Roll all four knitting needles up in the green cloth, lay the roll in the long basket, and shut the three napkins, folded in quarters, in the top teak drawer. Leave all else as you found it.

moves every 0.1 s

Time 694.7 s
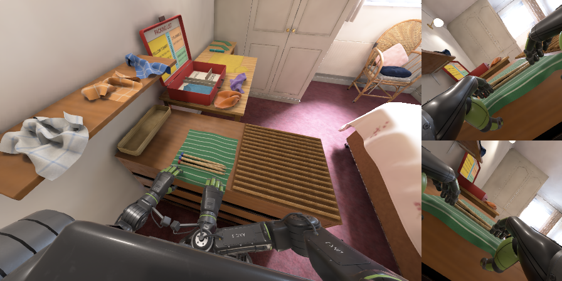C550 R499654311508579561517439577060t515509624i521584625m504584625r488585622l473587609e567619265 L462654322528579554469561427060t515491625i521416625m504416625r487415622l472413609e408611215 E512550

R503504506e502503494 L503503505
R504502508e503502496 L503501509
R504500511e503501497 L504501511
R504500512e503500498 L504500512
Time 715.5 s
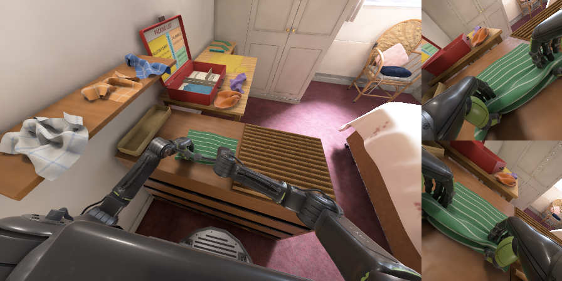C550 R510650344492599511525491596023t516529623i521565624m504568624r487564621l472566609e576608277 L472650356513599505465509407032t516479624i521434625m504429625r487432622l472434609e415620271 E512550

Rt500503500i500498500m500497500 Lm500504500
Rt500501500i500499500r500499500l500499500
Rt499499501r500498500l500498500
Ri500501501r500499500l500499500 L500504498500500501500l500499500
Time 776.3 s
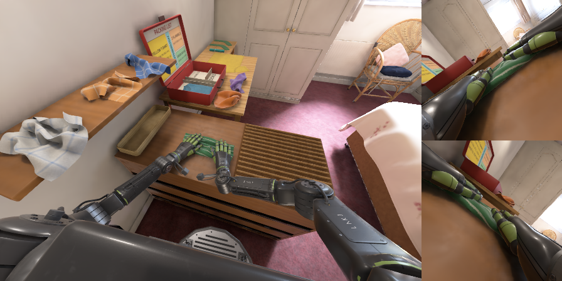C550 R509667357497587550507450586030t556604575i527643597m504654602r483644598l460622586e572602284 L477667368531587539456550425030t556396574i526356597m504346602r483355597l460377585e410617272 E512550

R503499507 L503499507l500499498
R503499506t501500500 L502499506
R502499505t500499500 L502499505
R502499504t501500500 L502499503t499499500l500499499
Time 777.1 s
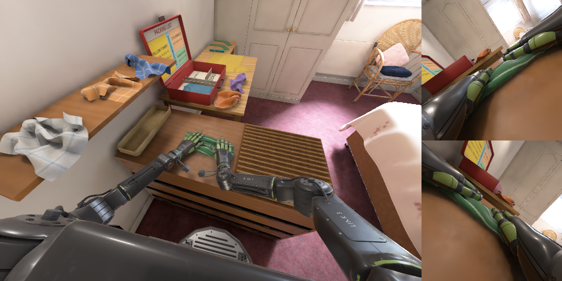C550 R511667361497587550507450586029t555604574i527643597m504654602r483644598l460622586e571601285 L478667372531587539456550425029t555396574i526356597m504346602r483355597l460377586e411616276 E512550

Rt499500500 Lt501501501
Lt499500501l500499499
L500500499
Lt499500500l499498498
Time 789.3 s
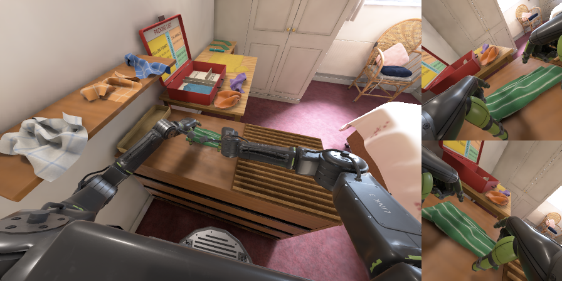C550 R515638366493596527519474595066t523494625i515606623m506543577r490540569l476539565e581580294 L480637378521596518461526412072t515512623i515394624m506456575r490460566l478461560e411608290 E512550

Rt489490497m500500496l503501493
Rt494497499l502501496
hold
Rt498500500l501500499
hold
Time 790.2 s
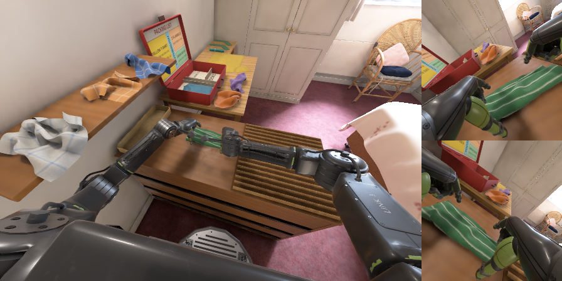C550 R515639367493596526520476595069t515490624i515603625m506544574r490540566l479540560e581581294 L480639379521596517462524411065t515508624i515399625m506456574r490460566l478461560e412608291 E512550

R501507504497502502500t500503501l500500499 L503507504496498501500t500499500i499500500
R502508504497501502500i500498500 L503508504496498501500i500501500m500500501r500500501
R503508505496501502500i500497501 L502508504496498501500i500503501
R502508505496502502500t500506501i500491502m500500499r500500499 L502509504496499501500t499495501i500508501m500500499r500499500
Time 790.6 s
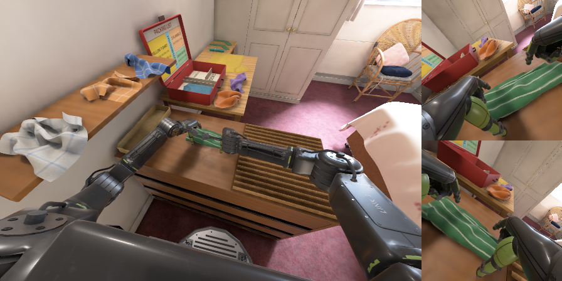C550 R516643369491597520523482596065t516493625i516601625m506544574r490540566l479540559e579582295 L480643381519597512464518408064t516507624i515399625m506456574r490460566l478461559e416608293 E512550

R502508504496502501500t499503500i499497500m500499500 L502509504496499501500t500498500i500503500m500501500
R502508503497501501500t500506501i500492501 L502507504497499501500t500490502i500509502m500500499r500500499l501500499
R502506502497500501500t500518502i500481501m500500497r500500497l500500498 L502506502497499501500t500501500i500499500m500500501r500501500l501500500
R501506501497500501500t500504501i500496501m500501500r501500500l500499500e496498502 L501507501497500502500t500493501i500508501m500500499r500500499l500500499
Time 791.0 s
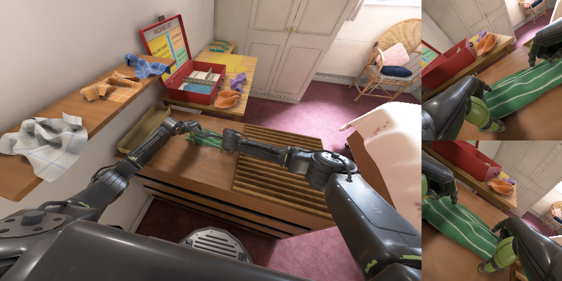C550 R517647370490598515525488596048t515503626i515588627m506543573r490540565l478540559e577583295 L481647382518598506465512407054t515501626i515407627m506456574r490460565l479461559e419608295 E512550

R501506501498500501500t500509500i500493500m500500498r500500498l501500499 L501506501497500502500t500485501i501515500m500500497r500500497l500500497
R501506501498500501500t500489498i500514498m500500502r500500502l501500501 L501506501498500501500t500476500i501523499
R501507501497500501500t500490498 L501506500498500501500t500508498i500490498m500500502r500500502l500500502
R501506500497500501500 L501505500498500501500t500517498i499480499m500500503r500500502l500500502
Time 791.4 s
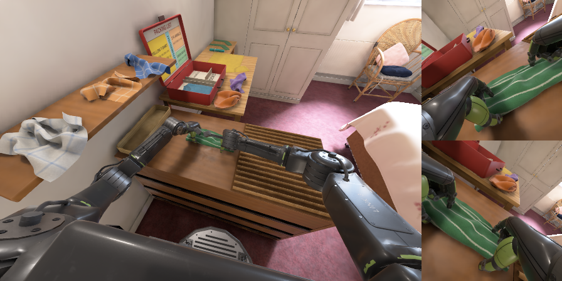C550 R516650371488599511525492597054t515500625i515594626m506543574r490540566l479539559e575583295 L481650383516599502465508407032t515486626i516422627m506457572r490460564l479461557e421608297 E512550

R502504500l500500501 L501505500498500501500i500479498r500500502l500500502
R501502500499500500500 L501503500i500493499
R501501500499500500500 L500501500499500500500
R500500499
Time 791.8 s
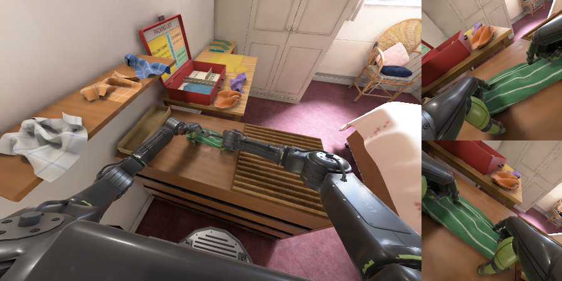C550 R517652371488599509525495597059t515497625i515597626m506544574r490540566l479539560e574583295 L481652383515599500465505407059t515503625i515402625m506456574r490460565l479461559e422608298 E512550

hold
Ri500499500 L501499499i500501500
Rt500504501i500496501 Lt500497501i500504501
Rt500517502i500483502m500500498r500500498l500500498 Lt500483501i500517502m500500498r500500498l500500499
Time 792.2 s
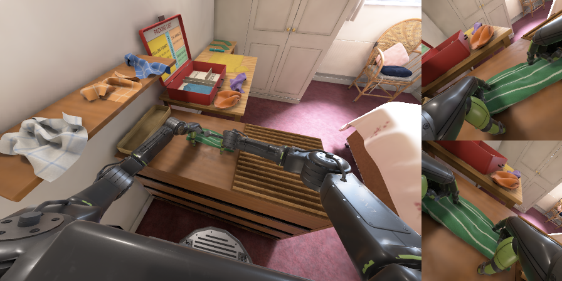C550 R517652371488599508525495597058t515497625i515596626m506544574r490540566l479539560e574584295 L481652383515599500465505407058t515503625i515403626m506456574r490460566l479461559e422608298 E512550

Rt501532500i501469500m500500497r500500497l500500497 Lt500494501i500506501m500500499r499500500l501500500
Rt502539496i503464496m500500497r500500497l501500497 Lt501482500i501517500m500500498r500499498l501500499
Rt502530494i503474494m500500497r500500497l501501497 Lt501470496i502528496m500500497r500500497l500500497
Rt500514495i501487495m500500497r500500497 Lt501468495i502529495m500500497r500500497l500500497
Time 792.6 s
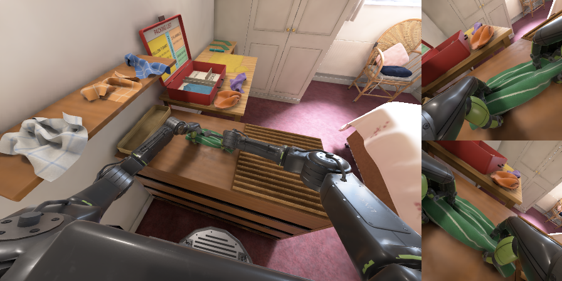C550 R517652371488599508525495597018t517524625i516569626m506544571r490540563l479539557e574584295 L481652383515599500465505407034t516488626i516421627m506456572r490460564l479461558e422607298 E512550

Rt499499499i500502499m500500497r500500497l500500498 Lt499519499i499478499m500500502r500500502l500500502
Rt498484502i498517502m500500497r500500497l500500498 Lt500530499i499469498m500501503l501501503
Rt498477502i498523502m500500497l500500498 Lt500533498i499469497m500500502l500500502
Rt499481501i499517501m500500497r500501497l500501498 Lt500521496i499490498m500500502r500500502l500500501
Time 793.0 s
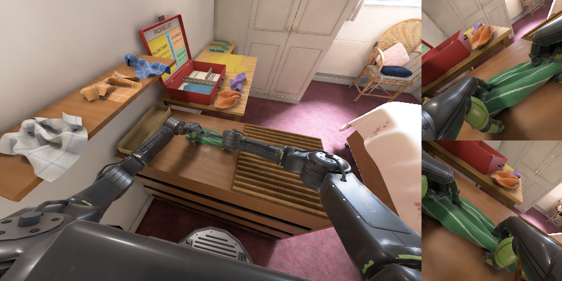C550 R517652371488599508525495597026t515519624i516576625m506544566r491540559l479540553e574584295 L481652383515599500465505407057t515502624i515403624m506457573r490460565l479461559e422608298 E512550

Rt500481500i500517500m500500506r499502505l500499506 Lt500502500i500502501
Rt500484499i500511500m500500506r500500508 Lt500493501i500506501
Rt500487499m500500506 Lt500491502
Rt500497499i500499500m500500504 Lt500496501i500503501
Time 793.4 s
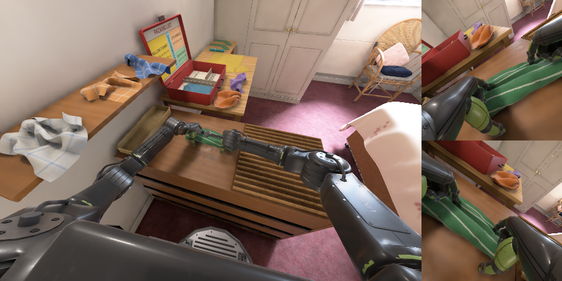C550 R517652371488599508525495597055t515498624i515593625m506544572r490540565l479539559e574584295 L481652383515599500465505407055t515502624i515406625m506457575r490460566l479461559e422608298 E512550

Rt500505500i500499500 Lt500494499i500505499
Rt500515501i500489501m500500499r500500499l500500499 Lt500489501i500512501m500500499r500500499l500500499
Rt500504500i500498499m499500500r499500500l500500501 Lt501476500i502524499m500500497r500500497l500500498
Rt500507500i500495500m499500500l501500500 Lt500500499i500499498m500499500r499500500l500500501
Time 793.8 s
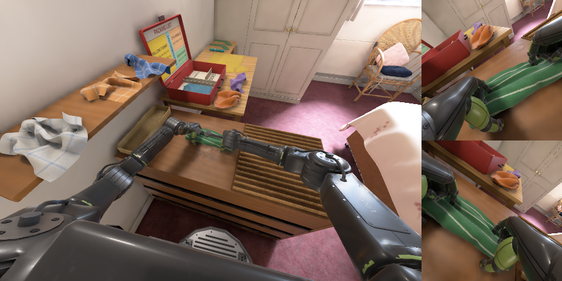C550 R517652371488599508525495597043t515507624i515585626m506543573r490540566l479539559e574584295 L481652383515599500465505407036t515490625i516420626m506457573r490460565l478461559e422608298 E512550

Rt501514499i501488500m500500498r500500498l500500498 Lt500503494i500494493m500500501r500500501l500500501
Rt502528496i502473497m501500497r500500497l501500497 Lt500501497i499495500m500500501r500500501
Rt503533492i503468493m501500497r500500497 Lt501482498i501517498m500500497r500499498l501500498
Rt502524493m500500497r500500497l501501497 Lt502470493i503529491m500500497r500500497
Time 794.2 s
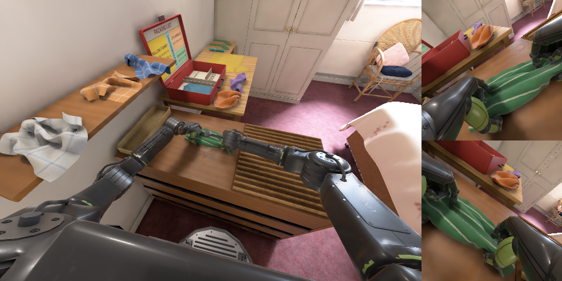C550 R517652371488599508525495597007t517531621i517562623m506543571r490540563l479539557e574584295 L481652383515599500465505407030t516484622i515422623m506456573r490460565l479461559e422608298 E512550

Rt501512496i501489496m500500497r500500497 Lt500505497i500495498m500500501r500500501l500500501
Rt501507498i501493498m500500497r500500497l500500498 Lt500504502i500495501m500500501r499500500l500499500
Rm500500497r500501497l500500498 Lt501488493i503515486m500500497r500500497l500499498
Ri501493498m500500497l500500498 Lt502476478i504524478m500500497r500500497
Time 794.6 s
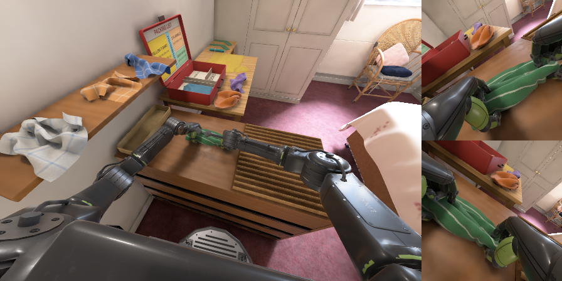C550 R517652371488599509525495597003t519534621i518559622m506544567r490540559l479540554e574584295 L481652383515599500465505407014t516474620i517435617m506456572r490460564l478460558e422608298 E512550

Rt500509496m500500497r500501497l500501498 Lt503479476i504517481m500500497r500500497l501499498
Rm500501498 Lt502482487i503516494m500500497r500500497l501499498
Rm500501498r500501498l500501499 Lt501486494i501510501m500499498l500499498
Rt500508497l500501499 Lt501491498i500504503m500499498r500499497l500500498
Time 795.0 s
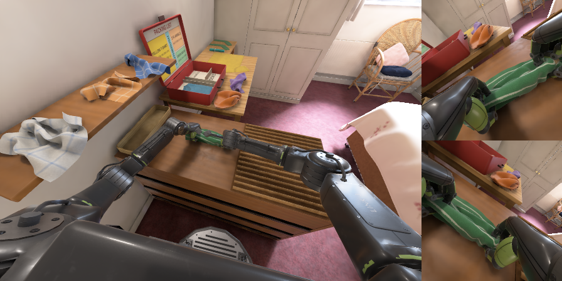C550 R517652371488599509525495597003t519535620i518560623m506545563r490541557l478541552e574583295 L481653383515599500465505407000t517463608i520449605m506456564r490460560l479459555e422608298 E512550

Ri501491497r499501499 Lt501493497i500501501m500500501l500500498
Rr499501499 Lt501493496m500502504r500499501l500501501
Lm500502507r500500504l501501503
Rr500501500 Lm500501507r500501505l501501504
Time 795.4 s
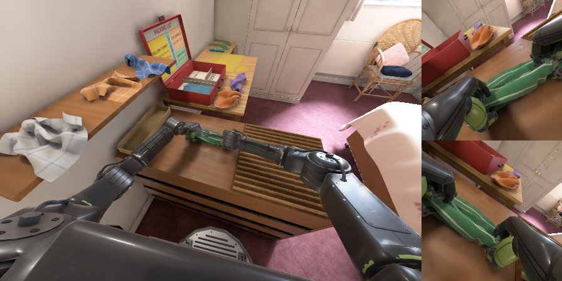C550 R517652371488599509525495597003t519535620i518560623m506545562r490542556l478542551e574584295 L481652383515599500465505407000t516463610i520448608m506456565r490459559l478460554e422608298 E512550

hold
R501500499501500500500 L500500499501500500500i500503499m500500506r500500502l500501502
hold
Lr500500501l500500501
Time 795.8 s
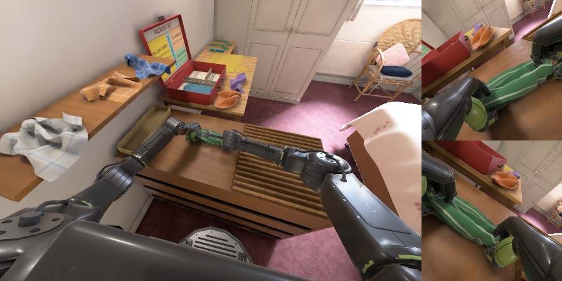C550 R517652371488599509525494597003t519535620i518560623m506545562r490543556l478542551e574584295 L481652384515599501465506407000t516463610i519447609m507457568r490459564l479461558e422608298 E512550

hold
hold
hold
R500500499501500500500
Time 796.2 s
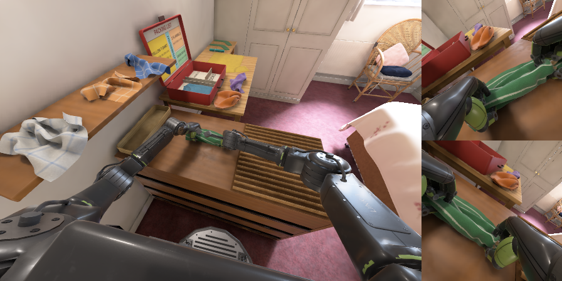C550 R517652371488599509525494597003t519535620i518560623m506545562r490543556l478542551e574584295 L481652384515599501465507407000t516464610i519446610m507457569r490460564l479461559e422608298 E512550

hold
hold
hold
hold
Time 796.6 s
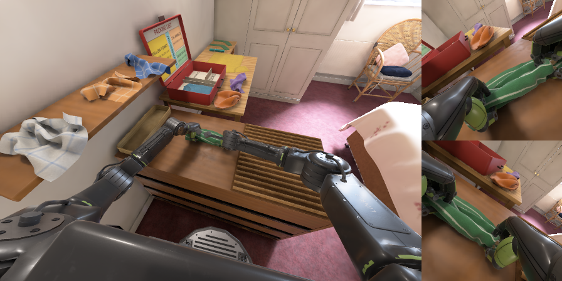C550 R517652371488599510525493597003t519535620i518560623m506545562r490543556l478542551e574584295 L481652384515599501465506407000t516463610i519446610m507457569r490460564l479461559e422608298 E512550

hold
hold
hold
R501499499499500500500 L501499498
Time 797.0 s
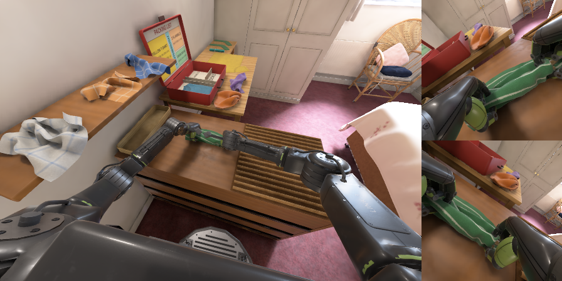C550 R517652371488599510525493597003t519535620i518560623m506545562r490543556l478542551e574584295 L481652383515599501465506407000t516463610i519447610m507457569r490460564l479461559e422608298 E512550

R501498497498500500500 L500498496499500500500
R500497496498500501500 L500497495497500501500
R500496496497500501500 L500496494497500501500
R501496496497500501500 L500495494497500501500
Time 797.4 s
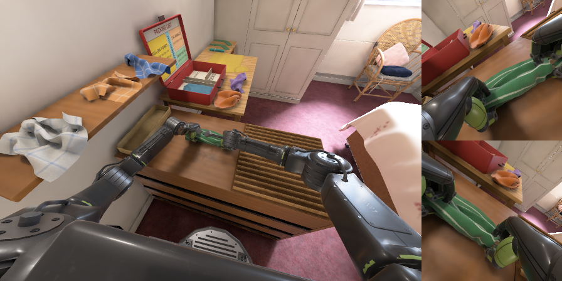C550 R517652370487599507525496597003t519535620i518560623m506545562r490543556l478542551e575583295 L481652382514599498465503406000t516463610i519446610m507457569r490460564l479461559e422608298 E512550

R500496495497500501500 L499495493496500501500
R500496494496500501500 L499495493496500501500
R500497494495500501500 L499496492496500501500
R499498493495500502500 L498497491495500501500
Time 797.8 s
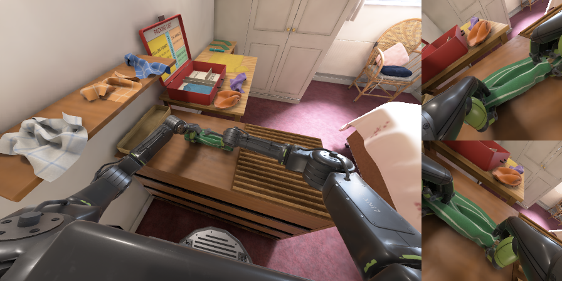C550 R516651368486599501525502597003t519535620i518559623m506545562r490543556l478542551e575582295 L480651379512599493465498406000t516463610i519446610m507457569r490460564l479461559e421607298 E512550

R498498491495500502500 L498497490495500501500
R498498490495500502500 L498497489494500501500
R498498488494500502500 L497498487493500502500
R497499487493500502500 L496498487493500502500
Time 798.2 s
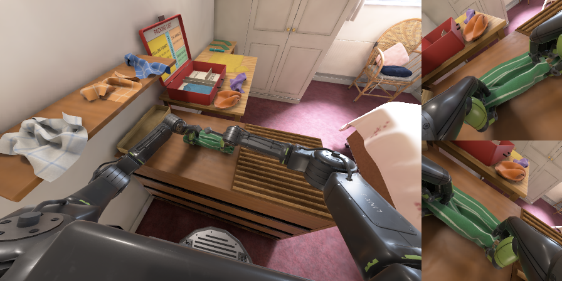C550 R515650363483598492525512596002t519535620i518559623m506545562r490543556l478542551e576582295 L479650374509598484465488407000t516463610i519446610m507457569r490460564l479461559e420606298 E512550

R496499486493500502500 L496498486493500502500
R495499484492500502500e500497501 L496498485493500503500
R496499484492500502500e500496502 L496499484492500503500
R496499484492500502500 L497499485492500502500
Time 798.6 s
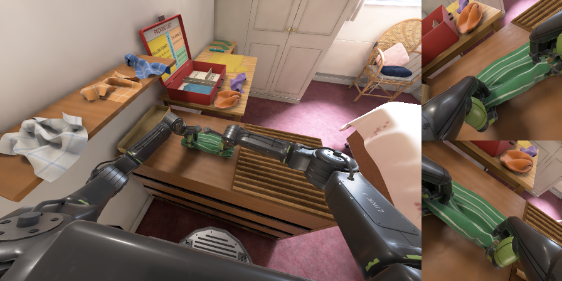C550 R513650357480596481525523594002t519535620i518559622m506545562r490543556l478542551e576581296 L476650367505596474466477409000t516463610i519446610m507457569r490460564l479461559e418605298 E512550

R496499484492500502500 L497499485492500502500
R496498486492500502500 L496498486492500503500
R496498487492500502500 L496499487491500503500
R497499488491500502500 L497499488491500503500
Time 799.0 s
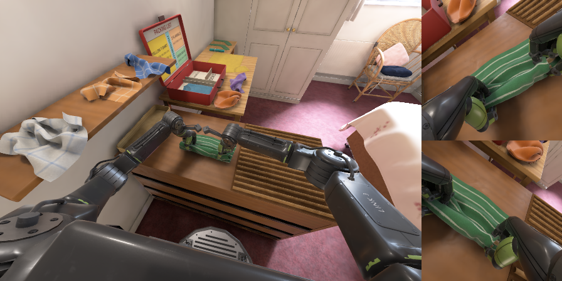C550 R511650351478593471524534591002t519534620i518559622m506545562r490543556l478542551e576581296 L475650362501593464467466412000t516463610i519446610m507457569r490460564l479461559e418604299 E512550

R497500489491500503500 L498499489492500503500
R498499491492500503500 L498500490492500503500
R498499492492500502500 L499501491491500503500
R498499492491500502500 L499501492490500503500
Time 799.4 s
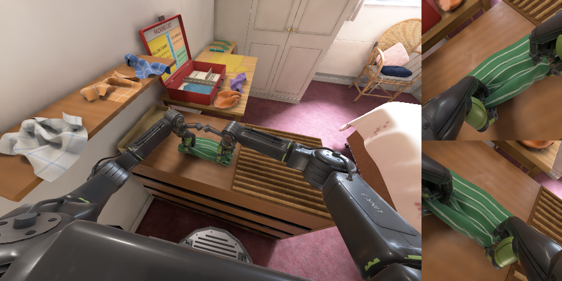C550 R509650346475587458522547585002t519535620i518559622m506545562r490543556l478542551e575582296 L473649357497587451469453417000t516463610i519447610m507457569r490460564l479461559e420603301 E512550

R498499492490500503500 L498501492490500503500
R498498493490500503500 L498501492490500504500
R499499493490500503500 L498502491489500504500
R499499494489500503500 L499503491489500504500
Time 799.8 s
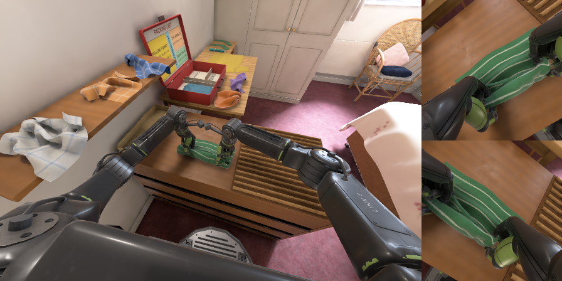C550 R508650342471579446520560577002t519535620i518559623m506545562r490543556l478542551e572583296 L472649354492579439472440425000t516463610i519447610m507457569r490460564l479461559e423602305 E512550

R499499494489500503500 L498503492489500504500
R498499494490500503500 L498503492489500504500
R499499495491500503500 L499503492490500504500
R499500495491500502500i500494498 L499503493490500503500
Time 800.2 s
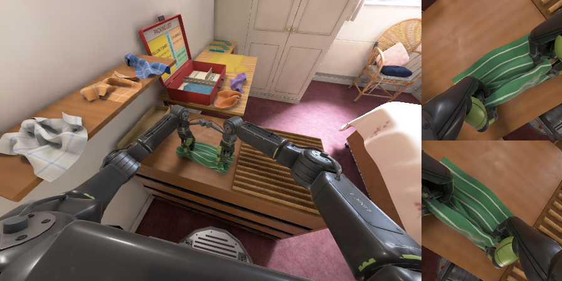C550 R507650340468568434517573567000t518537619i518557622m506545562r490543556l478542551e568584297 L471649351488569428476428435000t516463610i519447610m507457569r490460564l479461559e428600308 E512550

R499500495491500502500 L499503493490500503500
R499499495492500502500t500504499 L499503493491500503500
R500499496494500502500 L499504493492500503500m499499505
R499499497495499501500 L499505494493500502500
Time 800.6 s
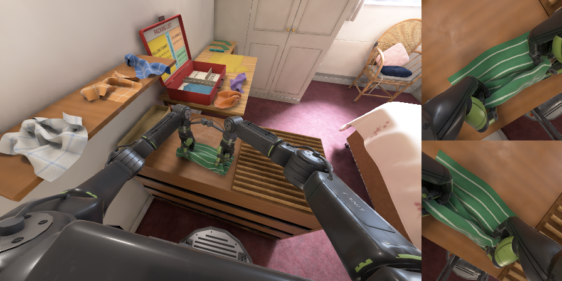C550 R507649338466559427515580557000t518539619i517556622m506545562r490543556l478542551e563584297 L471648349485560421479420444000t516464610i519448610m507457569r490460564l479461559e432598310 E512550

R499499497496499501500 L499505495494500502500
R500499498498500501500t500503499i501497499 L498505495
Ri501496498
hold
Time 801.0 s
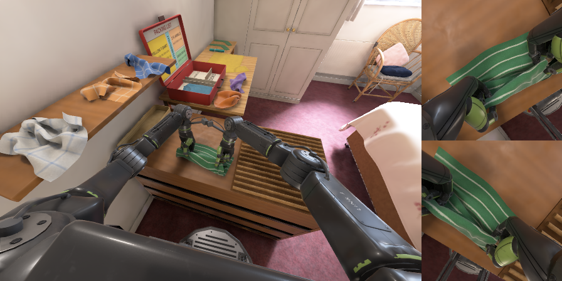C550 R507650337466555424514583554000t518539619i518556622m506545562r490543556l478542551e561584297 L471648349484557419479418447000t516464610i519449610m506457569r490460564l479461559e433598311 E512550

hold
hold
hold
hold
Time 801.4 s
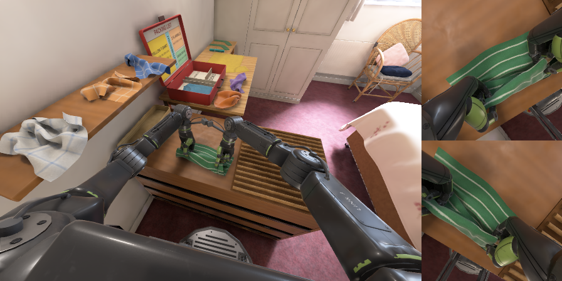C550 R507650337466555424514583554000t518540619i518556621m506545562r490543556l478542551e561584297 L470648349484556419479418447000t516464610i519449610m506457569r490460564l479461559e433598311 E512550

hold
R500495499 L500501497
R500491499 L500497496499499500500
R500487499501500499500 L500492497500499500500
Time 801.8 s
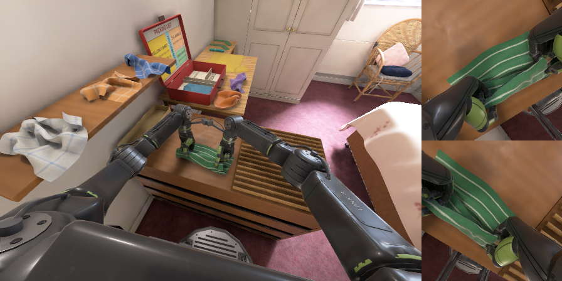C550 R507648337466555424514583554000t518540619i518556621m506545562r490543556l478542551e562584297 L470648348484556419480418447000t516464610i519448610m506457569r490460564l479461559e432598311 E512550

R500486498502500499500 L500487498501500500500e493495502
R501485498502500500500i500497499e509492502 L501483499502500499500e490490504
R501484498502500500500 L501483499e490489505
R501483499502500500500 L500483499501500499500e490488505
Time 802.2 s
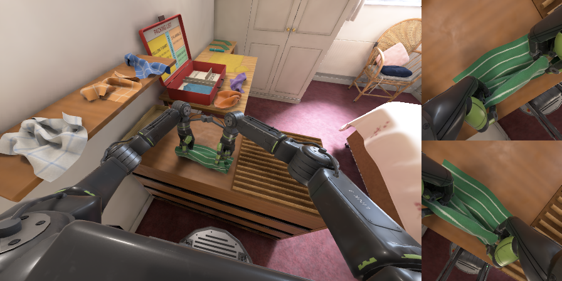C550 R507643337466558426514581556000t518539619i518555621m506545562r490543556l478542551e567581298 L470643348485558420479419445000t517464610i519447610m506456571r490460564l479461559e428595311 E512550

R501485499502500500500 L501484499502500499500e490488505
R500485499502500500500 L501484500e492489504
R500487498 L501486499501499500500e494492502
R501489498501500499500 L501489499501499500500e495493502
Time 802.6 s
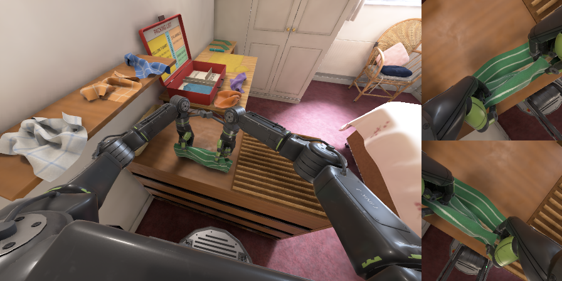C550 R507637335467560427514580559000t518539619i517555621m506545562r490543556l478542551e570579297 L471637346486560421479420443000t517464610i519447610m506456571r490460564l479461559e425591311 E512550

R501491499 L501491499501500499500e495493502
R500494499 L500494499
hold
hold
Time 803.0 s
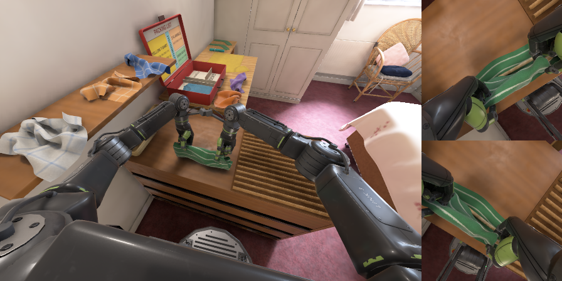C550 R507634335468561427515579559000t518539619i517555621m506545562r490543556l478542551e571578298 L471635346486561422478421443000t517464610i519447610m506456571r490460564l479461559e423589312 E512550

hold
hold
L501499499501499500500
hold
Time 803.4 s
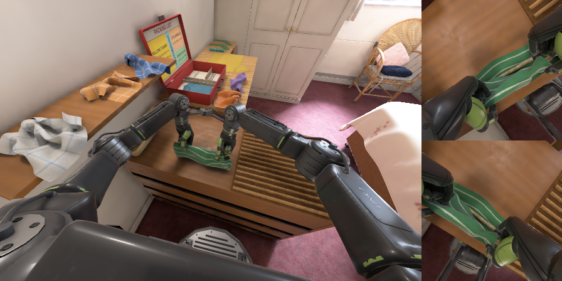C550 R507634335468561427515579559000t518539619i517556621m506545562r490543556l478542551e570578298 L471635346486561422479421442000t517464610i519447610m506456571r490460564l479461559e423590311 E512550

hold
Le505503500
Le509509498
Le511513496
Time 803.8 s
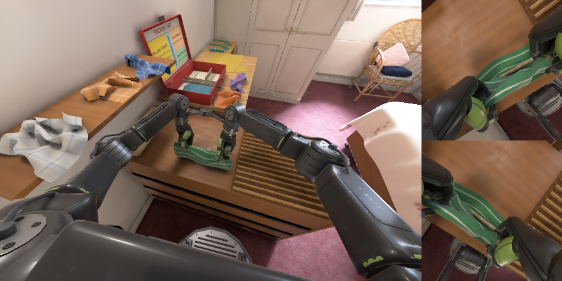C550 R507634337467561428516579559000t518539619i517556621m506545562r490543556l478542551e570577299 L470634348486561422478421442000t517464610i519447610m506456571r490460564l479461559e424591313 E512550

Le511512497
hold
hold
hold
